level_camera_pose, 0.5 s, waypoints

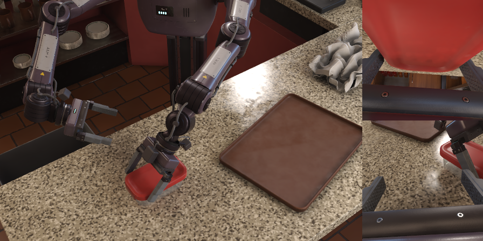R -228 892 910, 94 34 -3, -3 0 -100, 110. L -134 960 753, -55 75 -38, 57 0 -82, 110. Camera 1023, -2 69 72, 100 2 0
R443723477594534497497500400110 L467740438445575462557500418110

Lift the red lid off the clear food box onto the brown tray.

L467740438445575462557500418070
